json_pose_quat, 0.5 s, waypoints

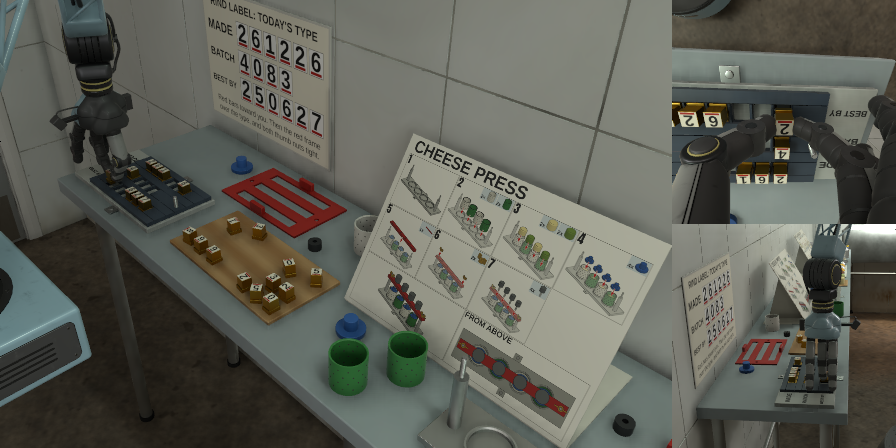R 503 459 56, 0 5 -100, 3 100 5, 12, tips 0 -19 175, 30 95 176, 0 17 178, -30 95 176. Camera -25 -728 735, 59 58 -56, 71 -71 1
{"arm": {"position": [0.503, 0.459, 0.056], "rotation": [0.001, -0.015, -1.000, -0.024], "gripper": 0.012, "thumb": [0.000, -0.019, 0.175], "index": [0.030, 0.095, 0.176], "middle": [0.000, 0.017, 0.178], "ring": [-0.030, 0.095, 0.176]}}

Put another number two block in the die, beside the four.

{"arm": {"position": [0.503, 0.458, 0.046], "gripper": 0.000, "thumb": [0.000, -0.005, 0.170], "middle": [0.000, -0.007, 0.168], "ring": [-0.030, 0.095, 0.177]}}
